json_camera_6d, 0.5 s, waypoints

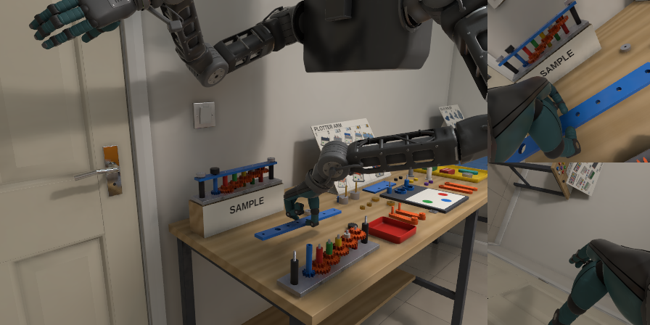R -324 -229 627, -86 40 31, -16 37 -91, 96, tips 15 -12 123, 21 106 124, 4 106 125, -13 107 122. L 154 165 905, 1 97 23, 64 17 -75, 15, tips 17 -26 107, 17 -66 108, 7 -44 63, -10 -42 56. Base. Camera 451, -2 -97 -23
{"right": {"position": [-0.324, -0.229, 0.627], "rotation": [0.482, 0.837, 0.259, -0.161, 0.374, -0.913], "gripper": 0.096, "thumb": [0.015, -0.012, 0.123], "index": [0.021, 0.106, 0.124], "middle": [0.004, 0.106, 0.125], "ring": [-0.013, 0.107, 0.122]}, "left": {"position": [0.154, 0.165, 0.905], "rotation": [0.766, -0.158, 0.623, 0.643, 0.170, -0.747], "gripper": 0.015, "thumb": [0.017, -0.026, 0.107], "index": [0.017, -0.066, 0.108], "middle": [0.007, -0.044, 0.063], "ring": [-0.010, -0.042, 0.056]}, "base": [0.000, 0.000, 0.000]}

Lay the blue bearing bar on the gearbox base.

{"right": {"position": [-0.323, -0.228, 0.627], "rotation": [0.482, 0.837, 0.259, -0.161, 0.375, -0.913], "gripper": 0.096, "thumb": [0.015, -0.012, 0.123], "index": [0.021, 0.106, 0.124], "middle": [0.004, 0.106, 0.125], "ring": [-0.013, 0.107, 0.122]}, "left": {"position": [0.205, 0.157, 0.838], "rotation": [0.766, -0.161, 0.622, 0.642, 0.169, -0.747], "gripper": 0.000, "thumb": [0.017, -0.032, 0.104], "index": [0.018, -0.058, 0.105], "middle": [0.007, -0.044, 0.063], "ring": [-0.010, -0.042, 0.056]}, "base": [0.000, 0.000, 0.000]}
